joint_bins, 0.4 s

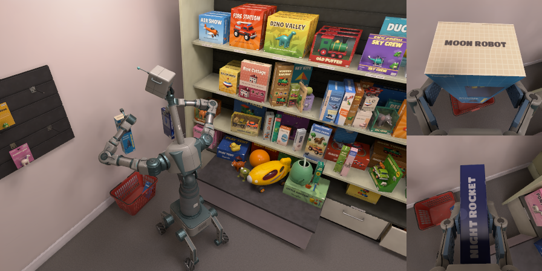R joints 139 50 -96 113 79 -81 -115, 592 -203 998, 67 0 -74, 0 -100 1, 34. L joints 107 42 -52 117 53 -101 -122, 605 196 1047, 83 0 -56, 1 -100 1, 92. Torso joints 145. Base. Camera -1125 776 2153, 63 -51 -59, -63 -77 0

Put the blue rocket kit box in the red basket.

129 127 129 129 128 127 130 82 128 130 129 130 129 128 128 229 128 190 138 149
